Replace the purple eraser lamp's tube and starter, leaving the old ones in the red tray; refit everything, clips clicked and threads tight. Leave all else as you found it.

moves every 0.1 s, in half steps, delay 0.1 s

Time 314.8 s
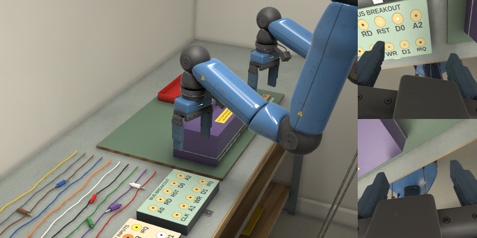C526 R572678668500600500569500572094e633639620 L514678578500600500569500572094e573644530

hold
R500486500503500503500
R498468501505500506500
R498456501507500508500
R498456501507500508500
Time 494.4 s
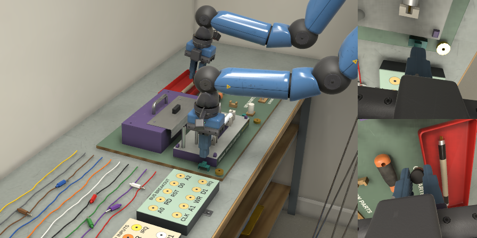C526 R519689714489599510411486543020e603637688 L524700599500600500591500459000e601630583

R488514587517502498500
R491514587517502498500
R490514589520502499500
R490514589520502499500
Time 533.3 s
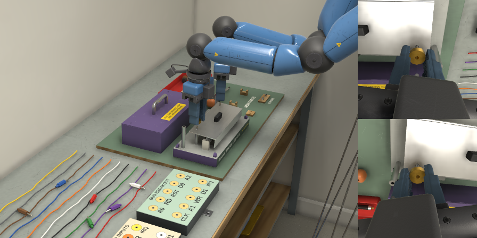C526 R538686666500600500489500401022e616642676 L519686622500600500444500417023e593621594

R500500500
R500502500 L500500500
R500508500 L500506500
R500514500 L501512502
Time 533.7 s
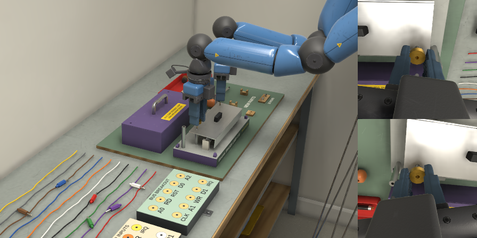C526 R538686666500600500489500401022e616642676 L519686622500600500444500417023e593621594

R500514500 L501514502
R500512500 L500514500
R500512500 L500512500
R500510500 L500510500
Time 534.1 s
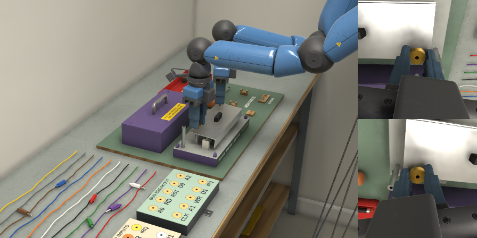C526 R538689666500600500489500401022e617642676 L519689623500600500444500417023e593620594

hold
R500500500 L502502499
hold
hold
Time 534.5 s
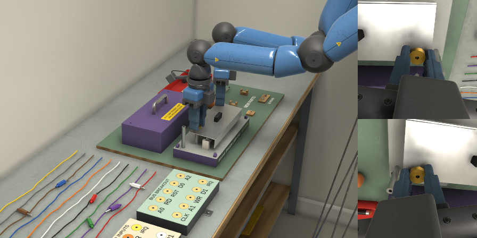C526 R538690666500600500489500401022e617642676 L519690623500600500444500417023e593620594

R500500500500548500490 L500502500500548500490
R500500500500596500500 L500502500500598500500
R500500500500612500500 L500502500500614500500
R500500500500614500500 L499502498500614500500
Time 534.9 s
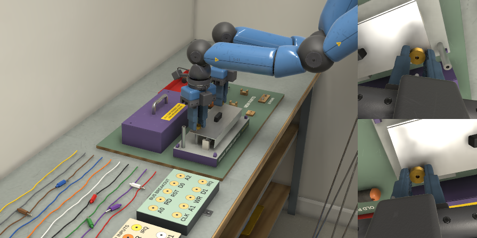C526 R538690666500600500445500416022e617642676 L519690623500600500412500452023e593620594

R500500500500614500500 L499502498500614500500
R500500500500612500500 L499502498500614500500
R500500500500612500500 L499502498500616500500
R500500500500614500500 L499502498500616500500
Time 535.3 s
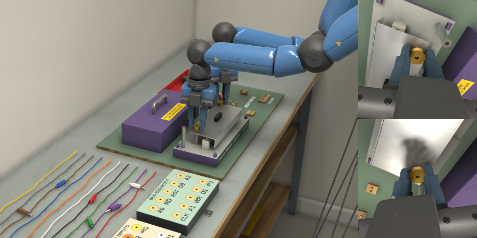C526 R538690666500600500401500488022e617642676 L519690623500600500407500536023e593620594

R500500500500614500500 L499502498500614500500
R500500500500614500500 L497502500500614500500
R500500500500614500500 L498502501500616500500
R500502500500614500500 L498502501500616500500
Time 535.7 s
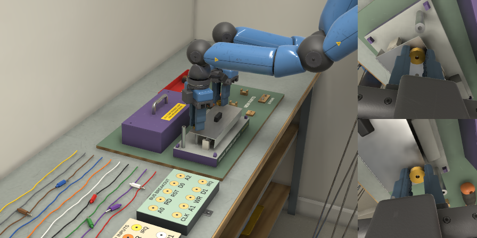C526 R538690666500600500427500569022e617642676 L519690623500600500468500595023e593620594

R499502498500614500500 L498502501500614500500
R499502498500614500500 L498502501500614500500
R499502498500612500500 L498502501500614500500
R500502500500612500500 L498504501500616500500
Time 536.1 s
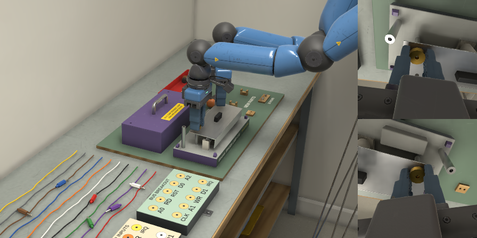C526 R538691666500600500506500600022e617642676 L519690623500600500551500586023e592620595

R500502500500614500500 L498502501500616500500
R500502500500614500500 L500502500500614500500
R500502500500614500500 L500502500500616500500
R500500500500614500500 L500502500500616500500
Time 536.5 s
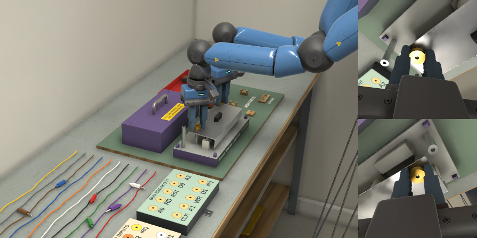C526 R538691666500600500580500560022e617642676 L519690623500600500599500516023e593620595

R500500500500614500500 L501502502500614500500
R500500500500614500500 L501502502500614500500
R500500500500614500500 L500502500499616498500
R500500500500606500500 L500502500499608498500
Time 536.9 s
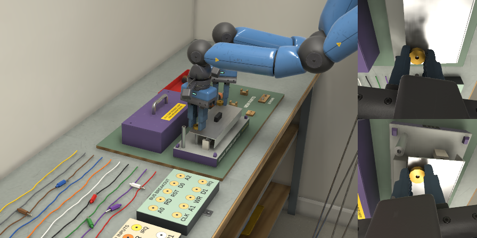C526 R538691666500600500597500477022e617642676 L519690623500600500576500434023e593620594

R500500500500566500500 L500502500500566500500
L500502500500524500500
hold
hold
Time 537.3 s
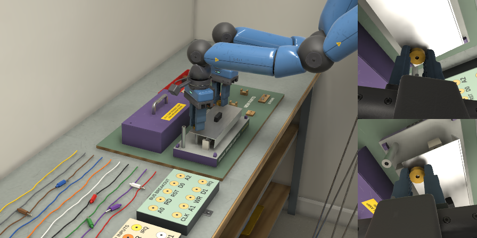C526 R538691666500600500581500441022e617642676 L519690623500600500543500410023e593620594

R500500500500500500511 L500502500500500500510
hold
hold
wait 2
R500500500
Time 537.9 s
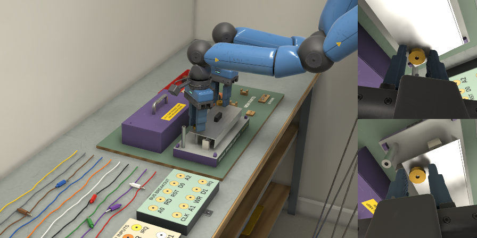C526 R538691666500600500581500441033e617642676 L519691623500600500543500410033e593620594

R500500500500492500500 L501500502500492500500
R500500500500452500500 L501500502500452500500
R500500500500408500500 L500498500500408500500
R500500500500390500500 L500498500500390500500
